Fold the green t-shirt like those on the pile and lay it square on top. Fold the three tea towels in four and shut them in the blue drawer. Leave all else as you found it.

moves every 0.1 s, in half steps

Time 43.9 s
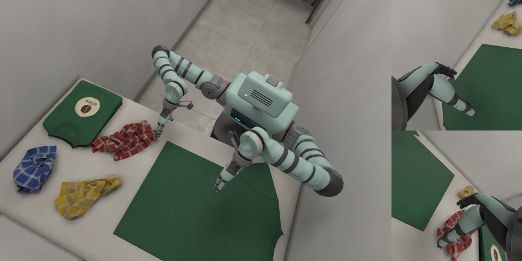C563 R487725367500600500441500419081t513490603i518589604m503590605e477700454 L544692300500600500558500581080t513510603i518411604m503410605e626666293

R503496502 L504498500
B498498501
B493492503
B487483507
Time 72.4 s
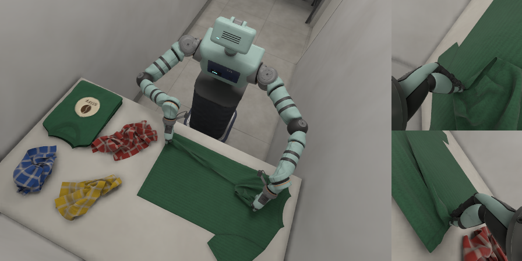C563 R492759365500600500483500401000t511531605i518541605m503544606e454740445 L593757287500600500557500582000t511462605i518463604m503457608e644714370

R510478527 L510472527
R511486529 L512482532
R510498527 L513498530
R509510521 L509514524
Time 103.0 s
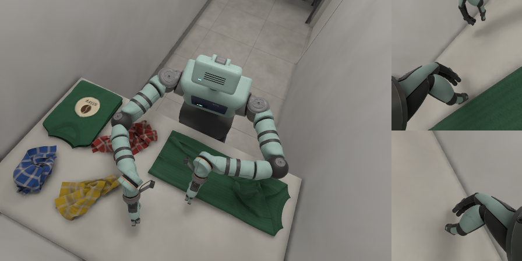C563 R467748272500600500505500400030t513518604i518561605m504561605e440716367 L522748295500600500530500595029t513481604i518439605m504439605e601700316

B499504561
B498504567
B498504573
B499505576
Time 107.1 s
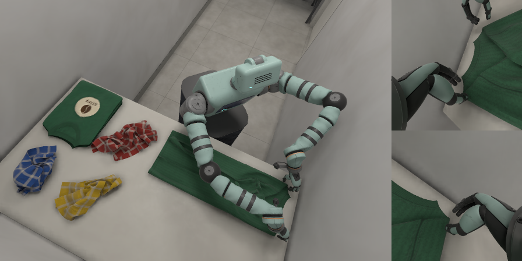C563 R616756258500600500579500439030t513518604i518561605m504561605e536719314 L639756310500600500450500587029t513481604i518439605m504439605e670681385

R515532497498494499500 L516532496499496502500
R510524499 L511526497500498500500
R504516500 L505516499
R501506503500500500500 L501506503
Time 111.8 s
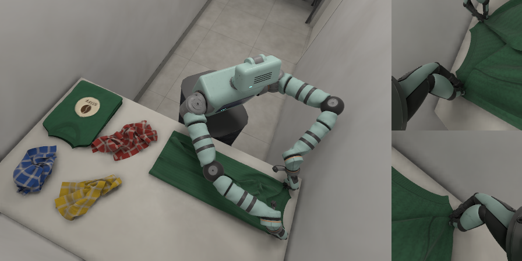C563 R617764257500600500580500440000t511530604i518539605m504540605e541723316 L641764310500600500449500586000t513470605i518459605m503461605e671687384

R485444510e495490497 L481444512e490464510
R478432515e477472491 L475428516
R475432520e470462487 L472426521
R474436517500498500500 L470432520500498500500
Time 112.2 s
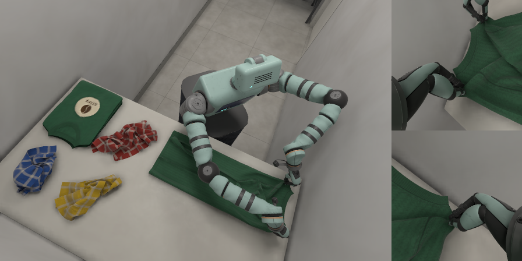C563 R613751259500600500580500440000t511530604i518539605m504540605e534718314 L636751313500600500449500586000t513470605i518459605m503461605e669677387

R475436516 L469432517500496500500
R472438516502496501500 L466434519
R470438520 L464434523500498500500
R469440521500498500500 L463436525500496500500
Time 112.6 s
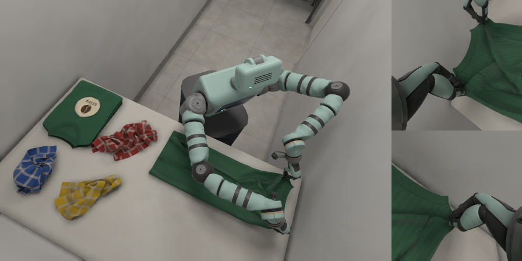C563 R607738262500600500582500442000t511530604i518539605m504540605e527712312 L629736317500600499448500585000t513470605i518459605m503461605e665668391

R466442522500498500500 L461438524
R466446522 L458440524503498499500
R464448523502496501500 L455442525
R464452523 L456444523500498500500
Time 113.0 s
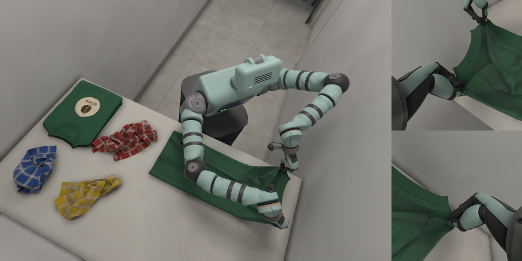C563 R600726267500600500583500444000t511530604i518539605m504540605e519707312 L620723322500600500446500584000t513470605i518459605m503461605e659660394

R473462519500498500500 L466458519
R483474513 L478472515500498500500
R492486509 L491486508
R498494503
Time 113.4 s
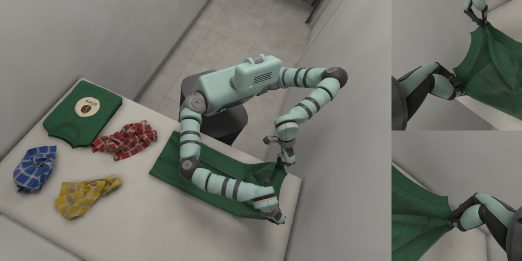C563 R596721270500600500583500444000t511530604i518539605m504540605e515705312 L614717325500600500445500583000t513470605i518459605m503461605e655656395

hold
hold
hold
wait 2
R502498504
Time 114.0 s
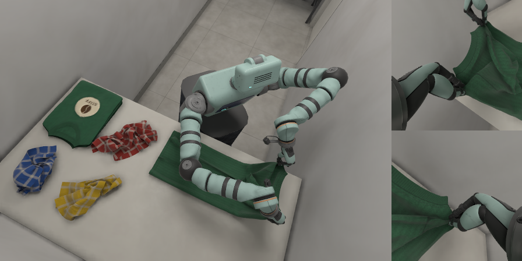C563 R596721270500600500583500444000t511530604i518539605m504540605e515704312 L615717325500600500445500583000t513470605i518459605m503461605e655656395

hold
hold
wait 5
B498499499
B491494496
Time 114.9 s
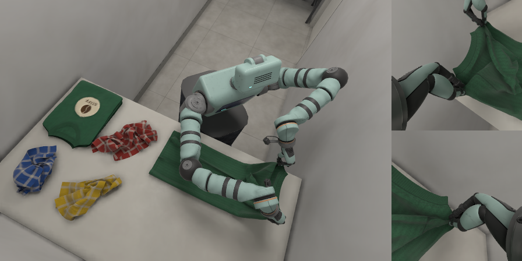C563 R596721270500600500583500444000t511530604i518539605m504540605e515705312 L614717325500600500445500583000t513470605i518459605m503461605e654656396

B482487492
B472481487
B463476483
R490494506 B457472480
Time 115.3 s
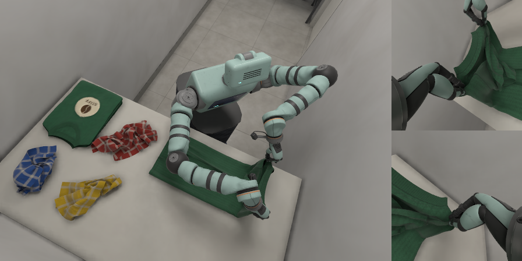C563 R578721276500600500581500441000t511530604i518539605m504540605e498704322 L599717330500600500448500585000t513470605i518459605m503461605e641655400

B452469478
B448466476
B446465475
B446465475
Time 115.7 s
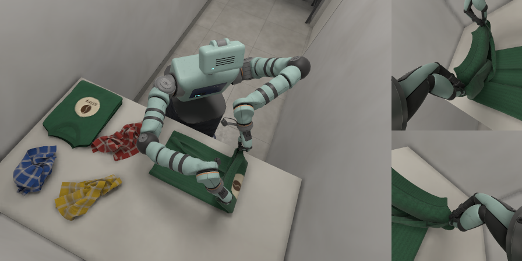C563 R543721289500600500577500436000t511530604i518539605m504540605e467705341 L568717342500600500454500589000t513470605i518459605m503461605e615656408

B447466475
B452469477
B458472480
B464476483
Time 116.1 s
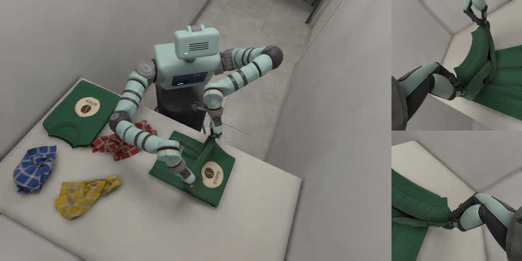C563 R510721305500600500572500431000t511530604i518539605m504540605e439705361 L539717356500600500461500592000t513470605i518459605m503461605e592656418

B472482487
B481488492
B491494496
hold
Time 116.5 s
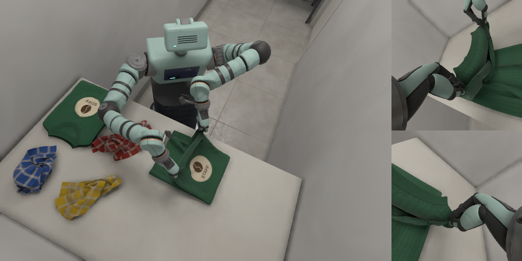C563 R498721312500600500570500428000t511530604i518539605m504540605e429705370 L527717362500600500463500593000t513470605i518459605m503461605e582656422

hold
hold
hold
hold
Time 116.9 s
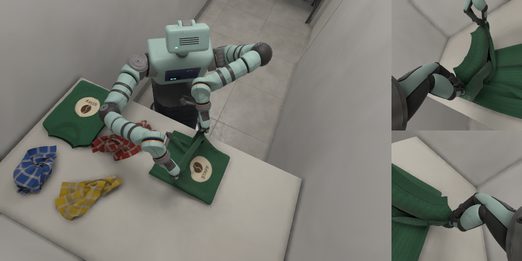C563 R498721311500600500570500428000t511530604i518539605m504540605e428705370 L528717361500600500463500593000t513470605i518459605m503461605e582656422

hold
hold
hold
hold
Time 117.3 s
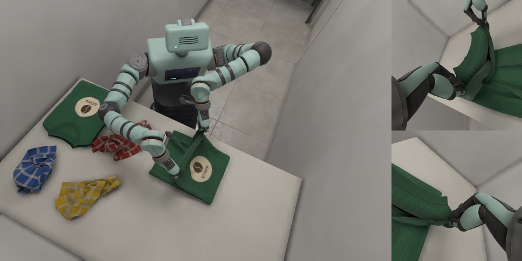C563 R498721312500600500570500428000t511530604i518539605m504540605e428705370 L528717362500600500463500593000t513470605i518459605m503461605e582656422

hold
hold
hold
hold
hold
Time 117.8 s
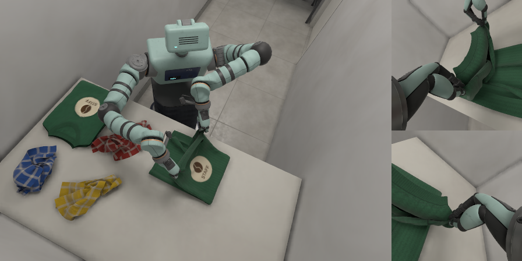C563 R498721312500600500570500428000t511530604i518539605m504540605e428705370 L528717362500600500463500593000t513470605i518459605m503461605e582656423

R492506507 L489508507
R482514511500498500500 L478518515500498500500
R475522516500496500500 L467526518500496500500
R469528517500496500500 L460534521500496500500
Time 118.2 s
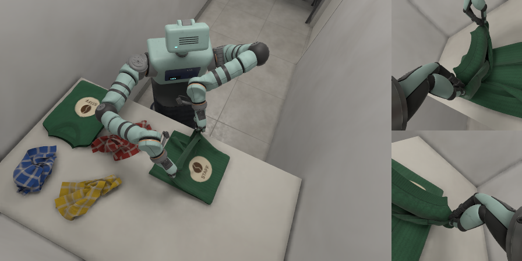C563 R495725313500600500571500429000t511530604i518539605m504540605e424707371 L524721364500600500462500592000t513470605i518459605m503461605e578655421

R469532517500496500500 L459538523500496500500
R471534518500496500500 L462538522i495527483
R472536516500496500500 L465540521500496500500
R473538515500496500500 L467544520
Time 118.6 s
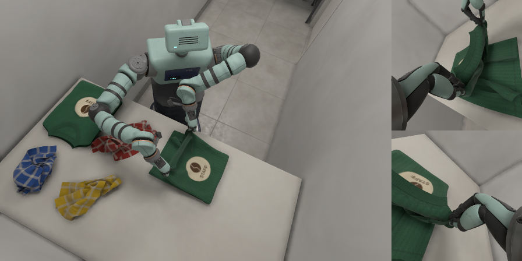C563 R488733317500600499573500432000t511530604i518539605m504540605e415712374 L515731368501600500459500591000t513470605i518459605m503461605e568656418

R475540516502496501500 L468546519499496502500
R477542517502496501500 L469546517499496502500
R478544515500494500500 L472548516500496500500
R479544513500494500500 L474548517500494500500
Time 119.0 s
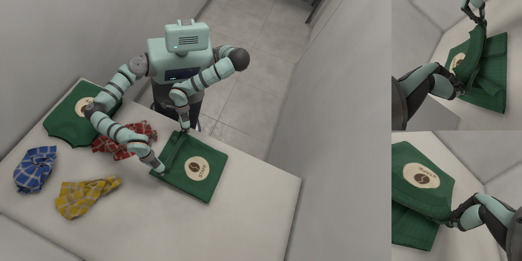C563 R483743320500600500575500434000t511530604i518539605m504540605e408717378 L508742372500600500456500590000t513470605i518459605m503461605e558659414

R480546514500494500500 L475550516500492500500
R481546512500494500500 L478550515500494500500
R482548511502492501500 L480552514499494502500
R486548513502492501500 L483550513499494502500
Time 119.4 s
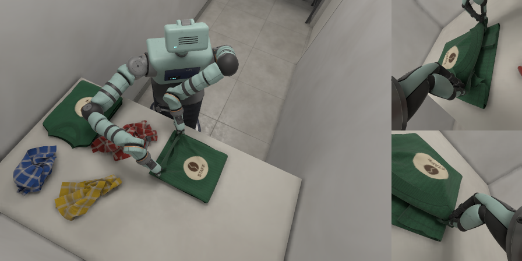C563 R478754322500600500579500438000t511530604i518539605m504540605e403723381 L502754374500600500452500588000t513470605i518459605m503461605e548664411

R490538510500496500500 L488538509500496500500
R493522508500498500500 L492524507500498500500
R498508503 L497510505
hold
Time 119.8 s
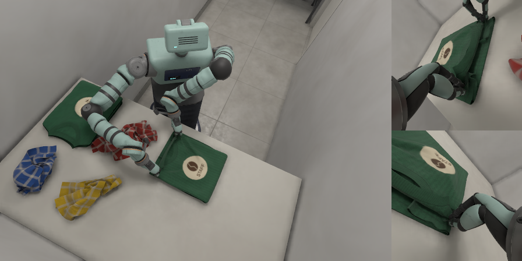C563 R476760323500600500580500440000t511530604i518539605m504540605e402726383 L500761376501600500450501586000t513470605i518459605m503461605e543668409

hold
R501498503
hold
L501498503e515516486
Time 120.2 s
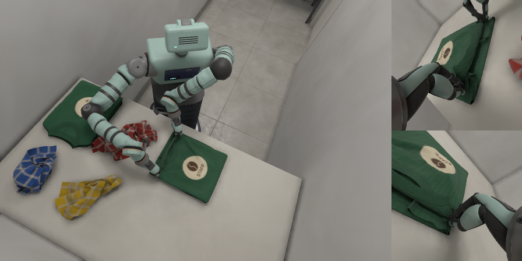C563 R476761323500600501580500440000t511530604i518539605m504540605e402726383 L500760376500600500450500587000t513470605i518459605m503461605e543668409

Le533536471
Le542548464
Rt506536480i496476485 Lt505462479i495526484e535550467
R498496503t505526488i498485492m500496496 L499498502t503472487i497517491m501504497
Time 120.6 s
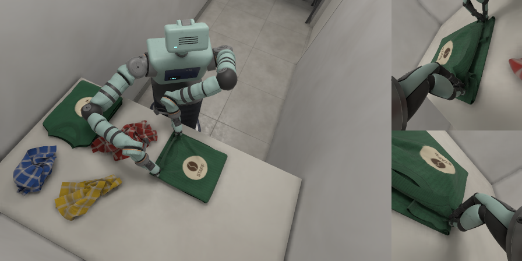C563 R476761323500600501580500440000t511530604i518539605m504541605e402726383 L500761376500600500450500586000t513470605i518459605m503461605e550676403

R494498506t502505498i500505500m499509500 L495498504t501494497i499497499m500490500
R494496506t501489500i500519500m500514500 L493496505t500510500i500483501m500483501
R495496504t502486501i500520501m500518501 L494496503t500513500i499481501m500484500
R495496504t502485501i500521500m500515501 L495498501t500515500i499482499m500483500
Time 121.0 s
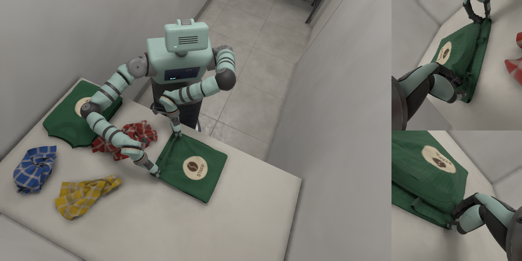C563 R475761324500600500580500440022t512521604i518556605m504557605e400726384 L499761376500600500450500586021t513478604i518443606m504445605e549677403

R494496506t501493500i499515499m500508500 L494498503t500507500i500492499m500492500
R492496507t500498500i499510499m500502500 L490496506i500498500
R491496508 L488494505
R488494509t500501500i500503500 L485494505i500501500
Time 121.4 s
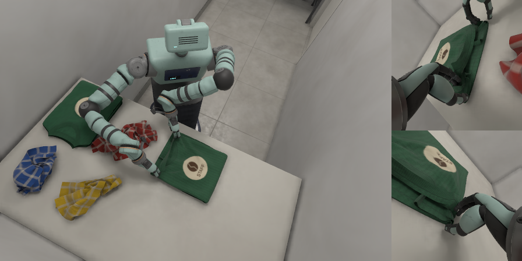C563 R472760325500600500580500440035t513517605i517567604m504562605e399725385 L496760376501600500450500586031t513483604i518439606m504439605e547677403

R485494510t500501500i500501500m500498500 L484494507e490510497
R482492511i500498500 L483494506e494514494
R482490511i500497501 L483492506e491514495
R485484510i501495501 L483484506e496512495
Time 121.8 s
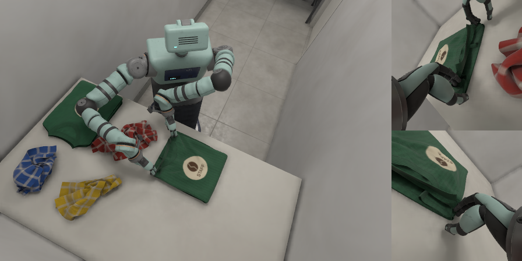C563 R469759326500600500580500440032t513518604i517565605m504560605e395724387 L492759377500600500450500586030t513483604i518440605m504439605e545678403

R485478510i501495501 L483478506e492508498
R488470509 L485470505e496496502
R491462508 L489462503e499488506
R494458506 L494458503
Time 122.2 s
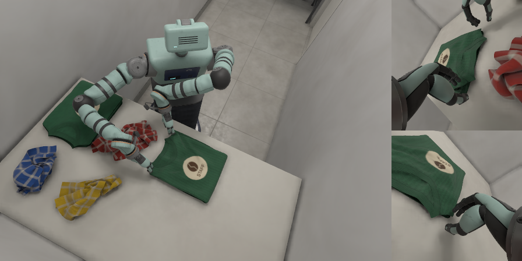C563 R466753328500600500580500440030t513518604i518561605m504560605e393720389 L489753378500600500450500586030t513483604i518440605m504439605e543677404

R496454502 L496456502
R499456502 L498458503
R501464503 L501464503
R501478503 L501478503
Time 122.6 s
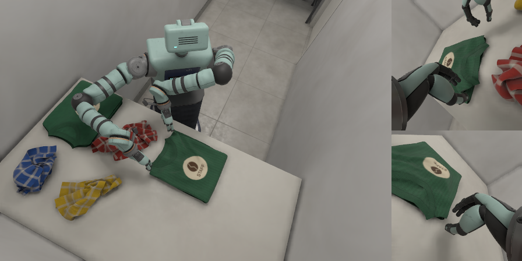C563 R465745328500600500580500440030t513518604i518561605m504560605e393716389 L488745378500600500450500586030t513483604i518440605m504439605e544672406

hold
hold
hold
R502496504
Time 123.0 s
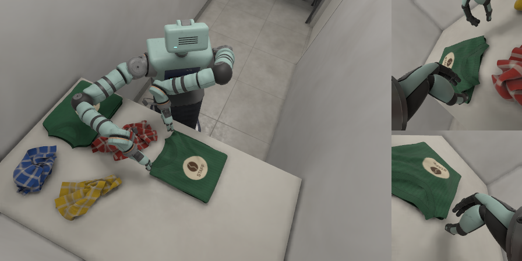C563 R465745328500600501580500440030t513518604i518561605m504560605e393716389 L488745378500600500450500586030t513483604i518440605m504439605e544671406

L503496502
hold
L502498504
L502498504
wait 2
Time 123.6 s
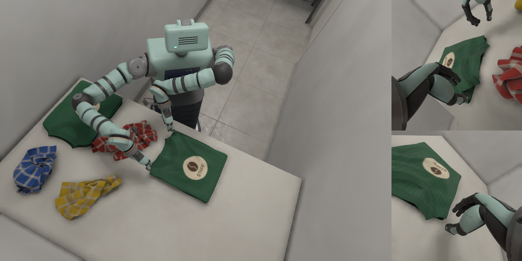C563 R465745328500600501580500440030t513518604i518561605m504560605e393716389 L488745378500600500450500587030t513483604i518440605m504439605e545671406

R517498514498506499500t500497500i500502500m500503500 L524498498500504500500t500503500i500496500m500497500
R536498525498512499500t500496500i500504500m500504500 L548498493500512500500
R552498534499518502500m500504500 L569500489499518502500m500497500e587518481
R562498540499524502500 L582500485500520500500t500502500
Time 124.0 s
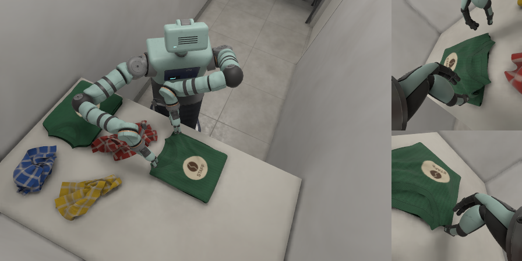C563 R474745333500600500573500432037t513515604i518565605m504564605e394715387 L500745375500600500459500591036t513485604i518436605m504436605e556672404

R566498545500526500500 L588500484500522500500
R565500547501524498500 L587500486500522500500
R565500544501524498500 L585500485501522498500
R565498544500526500500 L585500485501524498500
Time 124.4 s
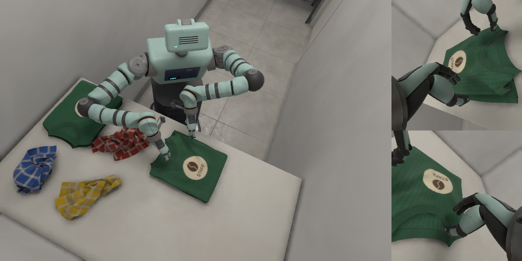C563 R488746343500600500559500419038t513514604i518565605m504565605e402714382 L519746371500600500476500597037t513486604i518436605m504435605e580678405

R565498544500526500500 L587500486500524500500
R566500545500524500500 L587500486500522500500
R566500545500524500500 L587500486500522500500
R564500546501526498500 L587500486500522500500
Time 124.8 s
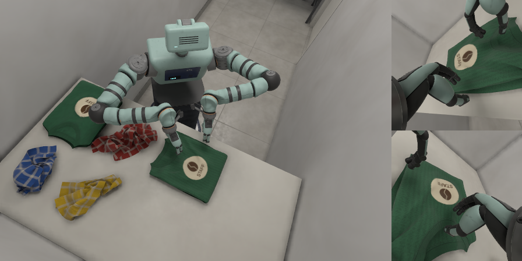C563 R502746352500600500542500409038t513514604i518565605m504565605e416711374 L538746367500600500493500600037t513486604i518436605m504435605e604686414

R564500546501526498500 L585500485500522500500
R565498544500526500500 L585500485498522499500
R563498543500526500500 L585502485498524499500
R562500545501524498500 L585500485500524500500
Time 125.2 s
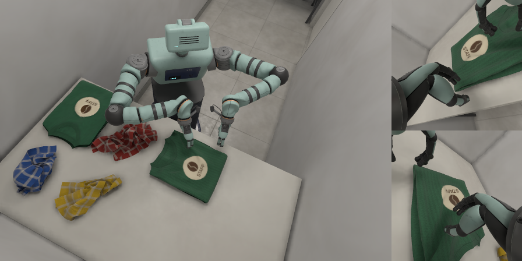C563 R517747361500600500523500403038t513514604i518565605m504565605e435705369 L557747363500600500511500599037t513486604i518436605m504435605e619693427

R562500545501524498500 L583500484500522500500
R562500545500526500500 L583500484499522497500
R562500545500526500500 L585500485499524497500
R563500543501524498500e595476520 L583500484500524500500
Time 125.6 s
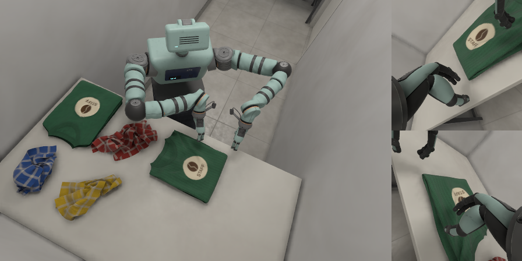C563 R531748370499600500504500400038t513514604i518565605m504565605e457695370 L576748359500600500528500596037t513486604i518436605m504435605e627696439

R563498543501524498500e591478527 L582500485500524500500
R557500542501524498500e583478532 L578500485498522499500
R543498534498518499500e565488528 L560496488498516499500
R528498523498512499500 L538498494499512497500
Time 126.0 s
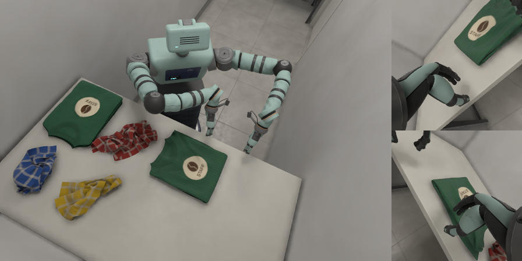C563 R543748378499600499488499401038t513514604i518565605m504565605e475690377 L592748356499600500541500591037t513486604i518436605m504435605e630699445

R512496511 L516496496
hold
hold
L498498503500500500500
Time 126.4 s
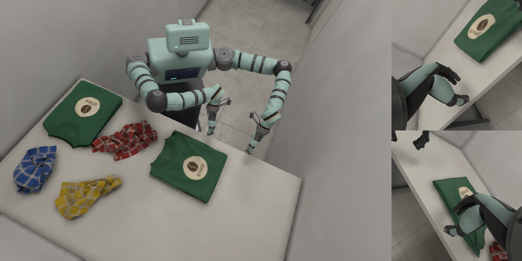C563 R544748379500600499487499401038t513514604i518565605m504565605e478690378 L593748355500600500543500590037t513486604i518436605m504435605e630699445

hold
hold
hold
hold
R496498500 L493496500
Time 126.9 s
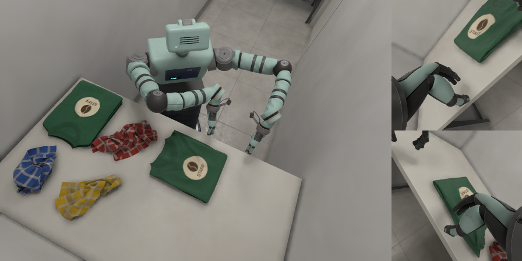C563 R544748379500600499487499401038t513514604i518565605m504565605e478690378 L593749356500600500543500590037t513486604i518436605m504435605e630699445

R494498499 L491496499
hold
hold
hold
B500500499
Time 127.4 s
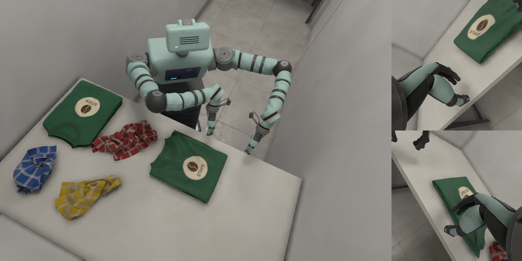C563 R543749378500600499487499401038t513514604i518565605m504565605e477690378 L593749355500600500543500590037t513486604i518436605m504435605e630699444

B500503496
B500507490
B500510482
B500514476
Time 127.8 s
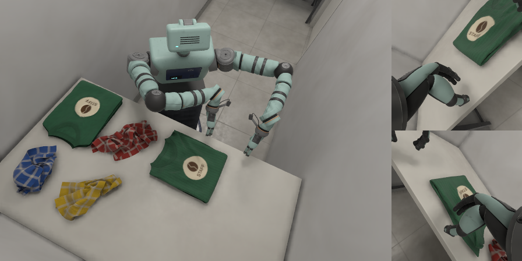C563 R542749377500600499483499401038t513514604i518565605m504565605e477690379 L591749352500600500546500589037t513486604i518436605m504435605e631699441

B499518470
B500522463
R498496503 B500526457
B500529452
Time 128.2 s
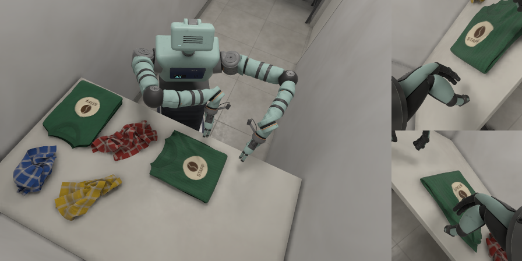C563 R539748375500600499472499404038t513514604i518565605m504565605e474690384 L584748344500600500557500582037t513486604i518436605m504435605e635699428

B500532447
B501535442
B501538437
L499496502 B501541433
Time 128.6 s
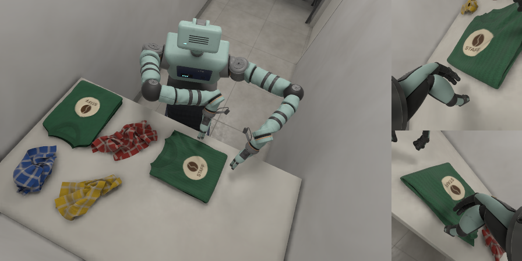C563 R534748371500600499454499411038t513514604i518565605m504565605e472690392 L572748333500600500571500571037t513486604i518436605m504435605e637699407

B501543429
B501544426
B502546423
B502548421
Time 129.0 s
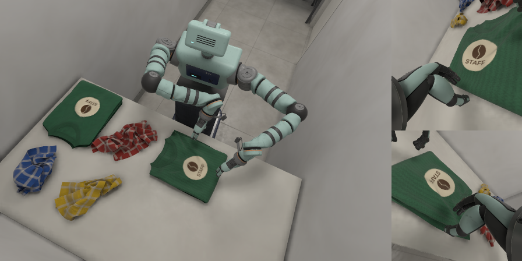C563 R526748369500600499435499424038t513514604i518565605m504565605e471690403 L555748323500600500585500552037t513486604i518436605m504435605e635699380

B502549419
B502549418
B502550417
B502550417
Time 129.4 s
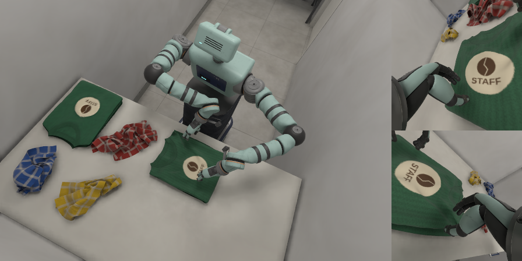C563 R518748368500600500418499443038t513514604i518565605m504565605e473690415 L534748316500600500596500529037t513486604i518436605m504435605e626699351

B502550417
B502549419
B502548420
B502547421
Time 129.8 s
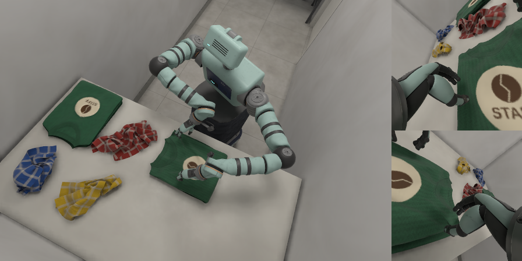C563 R509748369499600500406499465038t513514604i518565605m504565605e477690426 L512748314500600500600500504037t513486604i518436605m504435605e610699326

B501546424
B501544427
B501541431
B501539435
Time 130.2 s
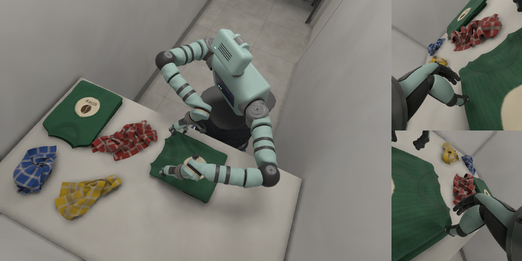C563 R502748372499600500401499487038t513514604i518565605m504565605e484690434 L493748318500600500598500482037t513486604i518436605m504435605e591699307

B501537439
B501534443
B501531449
B500527455
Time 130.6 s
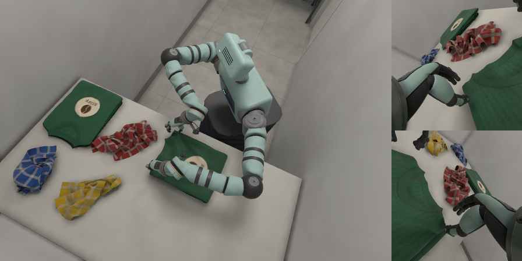C563 R497749374499600500400499503038t513514604i518565605m504565605e490690440 L479748323500600500594500466037t513486604i518436605m504435605e573699296

B500524460
B500520466
B500517472
B500513479
